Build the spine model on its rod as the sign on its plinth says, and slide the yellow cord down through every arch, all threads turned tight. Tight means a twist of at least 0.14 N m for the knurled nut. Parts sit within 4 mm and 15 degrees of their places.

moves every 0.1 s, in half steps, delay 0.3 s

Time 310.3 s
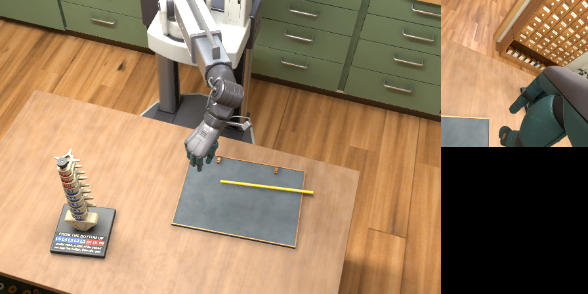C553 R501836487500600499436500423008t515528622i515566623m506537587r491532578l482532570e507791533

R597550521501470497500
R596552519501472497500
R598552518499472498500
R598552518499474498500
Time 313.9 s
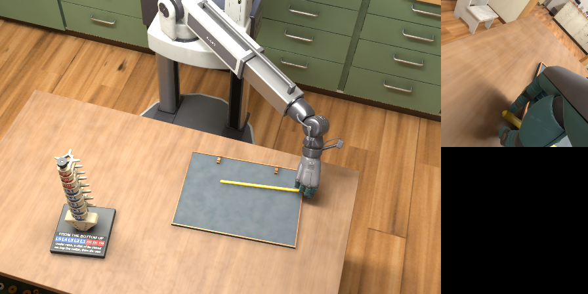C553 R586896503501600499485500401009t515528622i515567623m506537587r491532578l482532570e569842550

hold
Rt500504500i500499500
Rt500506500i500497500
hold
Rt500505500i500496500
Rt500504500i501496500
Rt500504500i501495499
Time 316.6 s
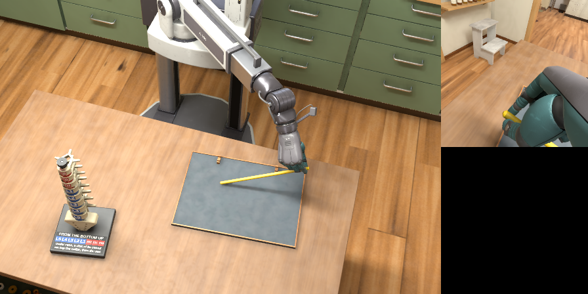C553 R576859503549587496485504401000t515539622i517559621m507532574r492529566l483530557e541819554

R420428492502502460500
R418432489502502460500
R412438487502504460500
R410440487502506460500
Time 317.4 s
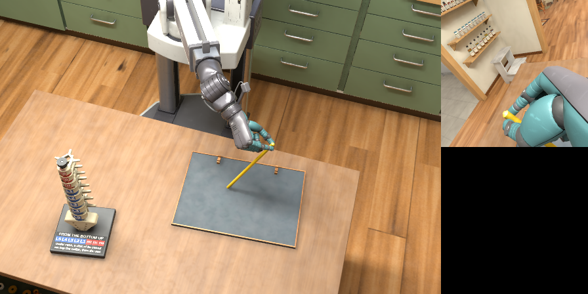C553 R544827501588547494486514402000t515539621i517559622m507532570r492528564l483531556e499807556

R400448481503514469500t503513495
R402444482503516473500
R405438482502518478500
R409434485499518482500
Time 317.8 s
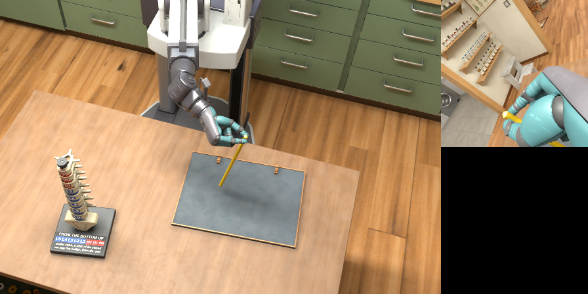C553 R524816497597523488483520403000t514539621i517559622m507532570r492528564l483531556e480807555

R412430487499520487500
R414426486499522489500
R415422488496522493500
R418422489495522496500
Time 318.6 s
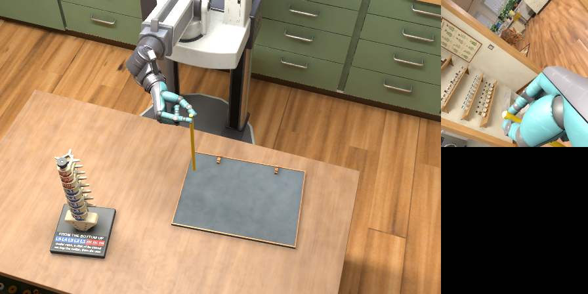C553 R487786491592504461461523411000t515539622i517559622m507532570r492528564l483531556e457790559

R420420488494524501500
R418422489492522502500
R418422489492522502500
R417422487492522502500
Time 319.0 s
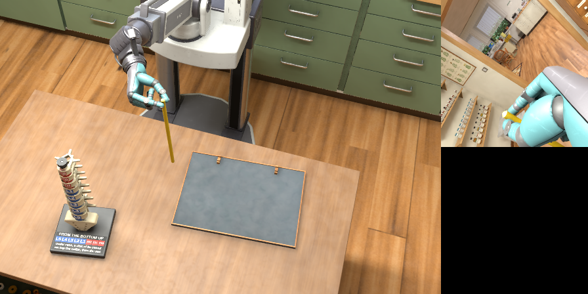C553 R470768489584503446447520418000t515539622i517559622m507532570r492528564l483531556e449777561

R417422487492522502500t504513495
R416424486493522504500
R413428485493522504500
R413428485493524504500
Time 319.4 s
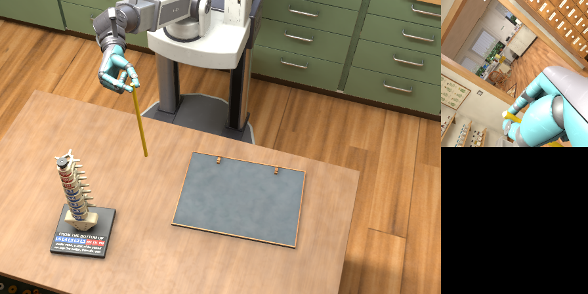C553 R452752486575502434435514426000t515539622i517559622m507532570r492528564l483531556e442765561

R411434484491524505500
R409440481491520505500
R406450475495516503500
R409464473
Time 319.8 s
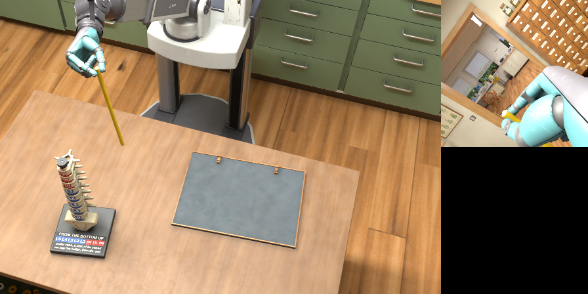C553 R434736484564501423423508437000t516539622i517559621m507532570r492528564l483531556e433753559

R418480473
R432496477
R449506483
R465512490
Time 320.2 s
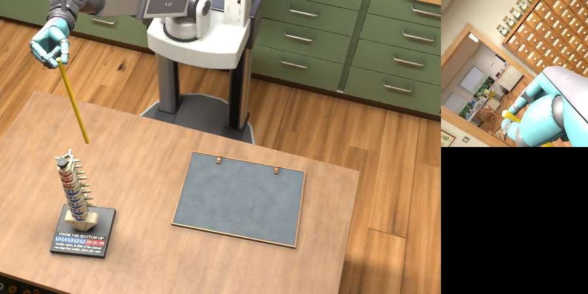C553 R415727479557500418418505443000t516539622i517559621m507532570r492528564l483531556e421744554

R481510495
hold
Rt501513495
hold
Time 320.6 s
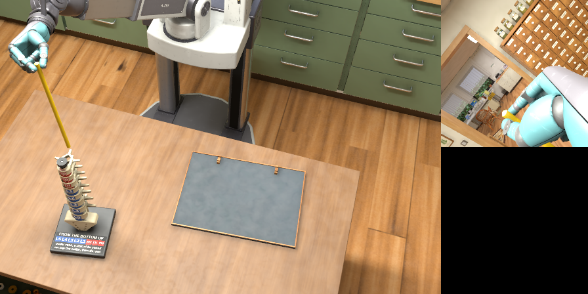C553 R405728476557500418418505443000t516539622i517559621m507532570r492528564l483531556e411744551

hold
hold
hold
R499502498
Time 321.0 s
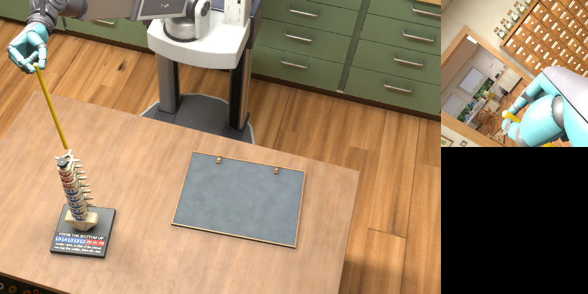C553 R405728476556500417418505444000t516539622i517559621m507532570r492528564l483531556e411744551

hold
hold
hold
R500510500501500502500
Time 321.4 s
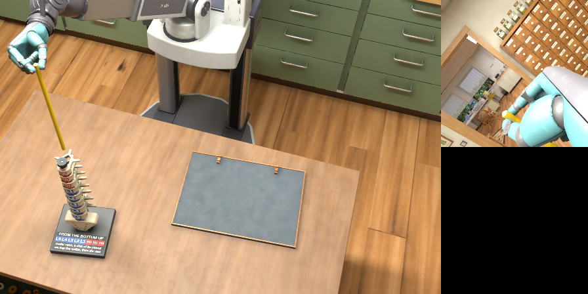C553 R405728476556500417418505444000t516539622i517559621m507532570r492528564l483531556e411744551

R502520499502500503500
R501530497502500503500
R499534498
R497530499501500502500
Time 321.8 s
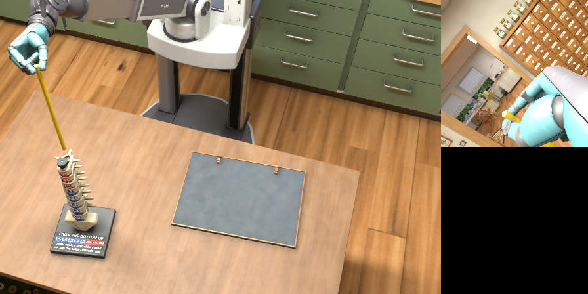C553 R405730476556501417418504444000t516539622i517559621m507532570r492528564l483531556e411745551

R498518501
R499510498
R499504498
hold
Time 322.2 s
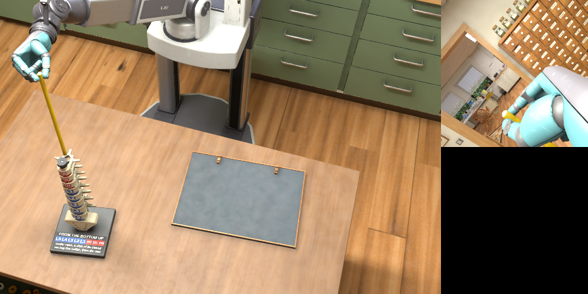C553 R405736476556502417417504444000t516539622i517559622m507532570r492528564l483531556e411750551

hold
R497502499502500499500
R497508499
R497510499
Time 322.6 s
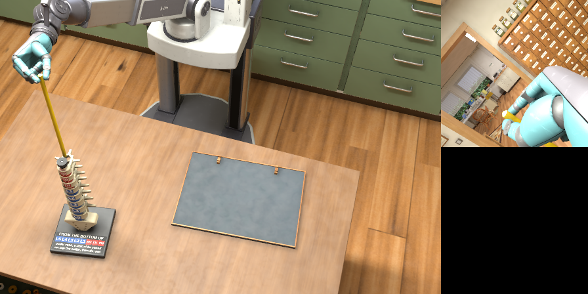C553 R405737476556502417417504444000t516539622i517559621m507532570r492528564l483531556e411751551

R499512498
R499512498
R499512498
R499512498
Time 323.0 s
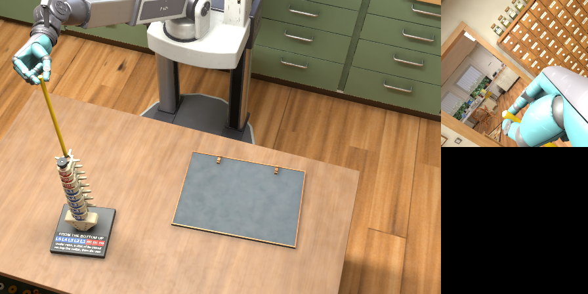C553 R405738476556503417417504444000t516539622i517559621m507532570r492528564l483531556e411752551

R499512498
R499510498
R497510499
R497512499
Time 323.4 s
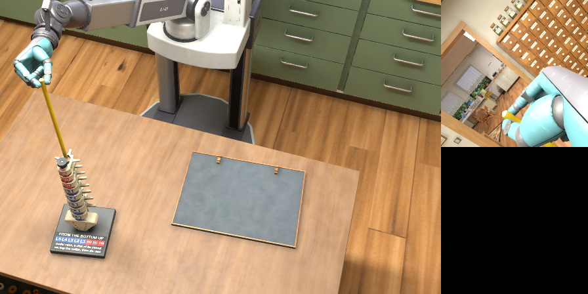C553 R405741476556503417417504444000t516539622i517559621m507532570r492528564l483531556e411754551

R499512498
R499510498
hold
hold
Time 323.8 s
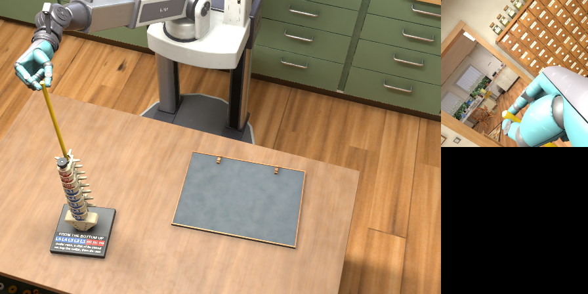C553 R405743476556503417417504444000t516539622i517559621m507532570r492528564l483531556e411756552

hold
R500510500
R500522500
R499536498502500499500
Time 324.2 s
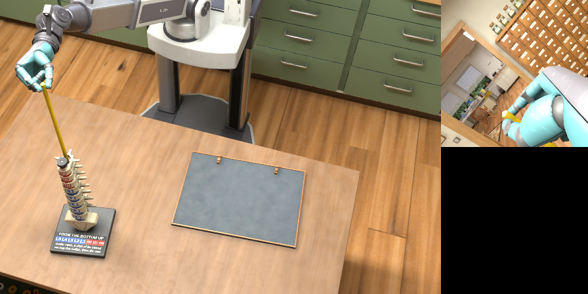C553 R405744476556503417417504444000t516539622i517559622m507532570r492528564l483531556e411757552

R499548498
R499562498
R499574498
R497586499
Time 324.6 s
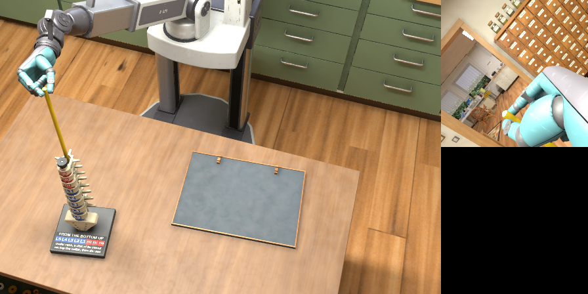C553 R405749476556503417417505444000t516539622i517559621m507532570r492528564l483531556e412761552

R498596501
R498600501
R499600498
R499598498
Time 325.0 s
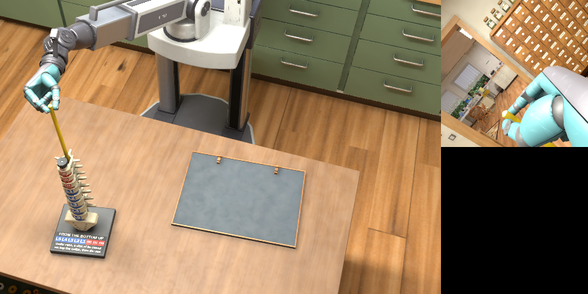C553 R405766476556503417417505444000t516539622i517559621m507532570r492528564l483531556e412774553

R499592498
R499580498
R500570500
R498556501
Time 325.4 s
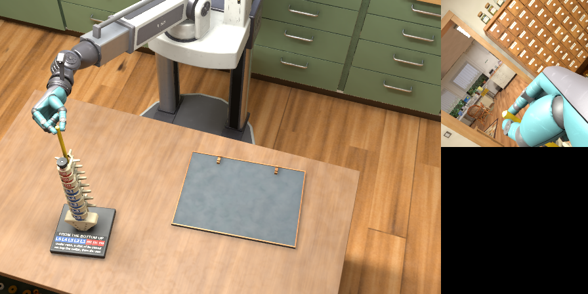C553 R405786476556502417417505444000t515539622i517559622m507532570r492528564l483531556e413791554

R497544499
R499530498
R499520498
hold
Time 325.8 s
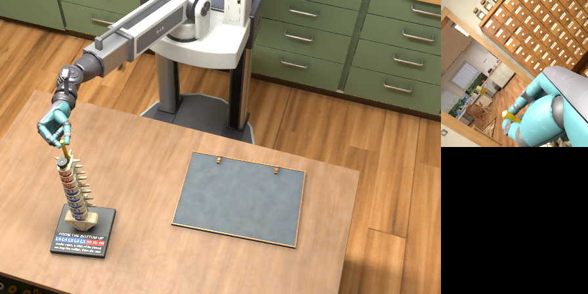C553 R405800476556502417417505444000t515539622i517559622m507532570r492528564l483531556e413804554

hold
Rt503512495i502487496
hold
hold
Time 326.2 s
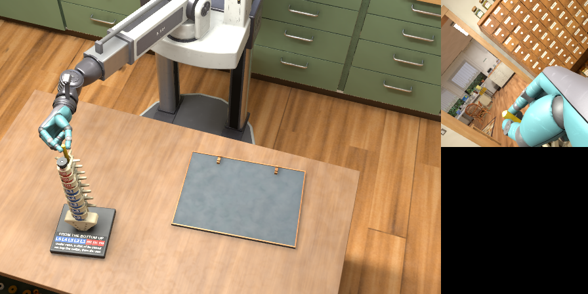C553 R405803476556503417417505444000t515539622i517559621m507532570r492528564l483531556e413808554

R500504500
R497508499
R497508499
R497508499
R500508500
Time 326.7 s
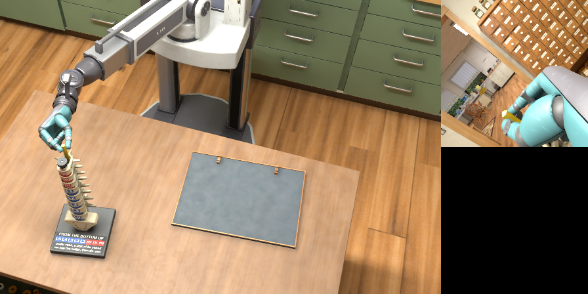C553 R405804476556503417417505444000t516539622i517559622m507532570r492528564l483531556e413808554

R500510500
R500510500
R499510503497500499500
R499510503496500500500
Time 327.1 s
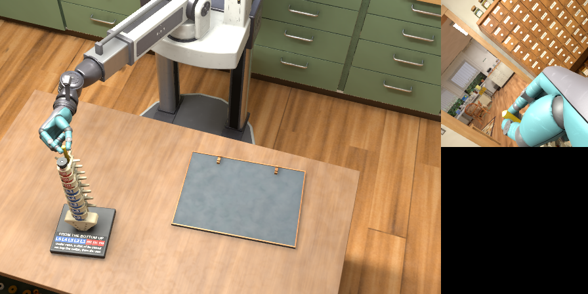C553 R405805476556503417417505444000t516539622i517559622m507532570r492528564l483531556e413809554

R499510503494500501500
R499508503
R499506503
R500504500
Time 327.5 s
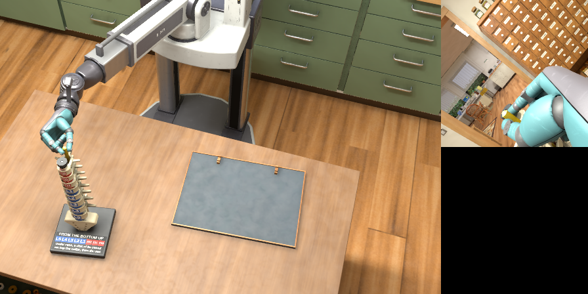C553 R405807477556501417417504444000t516539622i517559622m507532570r492528564l483531556e413812555

hold
hold
Rt501512496i501488497
Rt501506498i501494498r500500499
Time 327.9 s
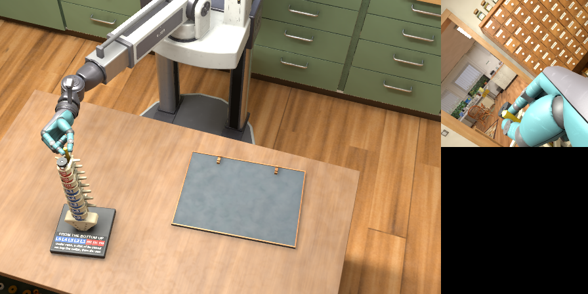C553 R405809477556500417417503444000t516539622i517559622m507532570r492528564l483531556e413814555

Rt500499500i501500500r500500501
Ri500501500r499500500
Rr500500499
Ri500501500r500500499
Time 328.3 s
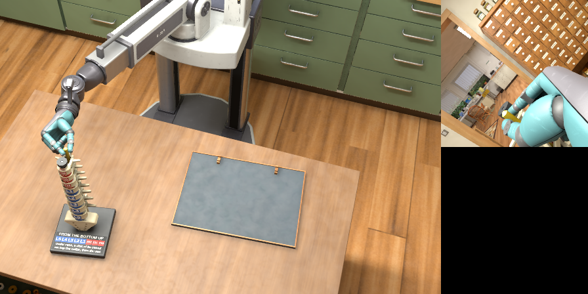C553 R405809477556500417417503444000t516539622i517559622m507532570r492528564l483531556e413814555

hold
hold
Ri500500499
Ri500499499
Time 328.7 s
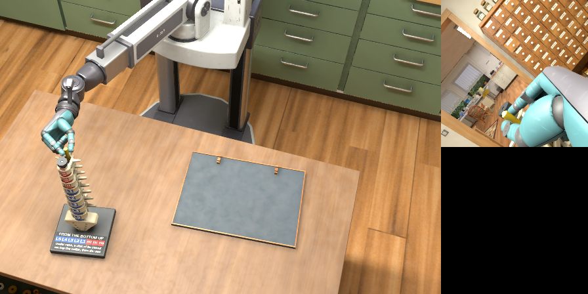C553 R405809477556500417417503444000t516537622i517560622m507532570r492528565l483531556e413814555

hold
hold
Rt501501499
hold
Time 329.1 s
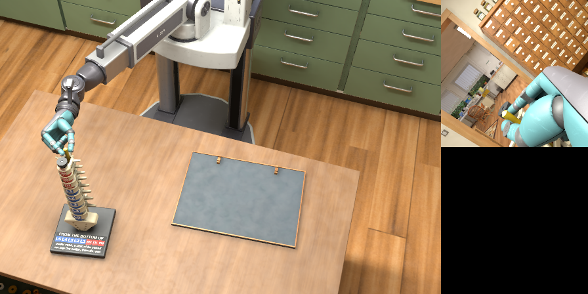C553 R405809477556500417417503444000t516537622i517561622m507532570r492528565l483531556e413814555

Rt500502499i498509501m499504516r499503513l499501514
Rt500506498i499504501m499503515r499502511l499501513
Rt500506497i500497500m500502508r499501505l500501507
Rt500506496i501491498m501499496r500499496l501500497
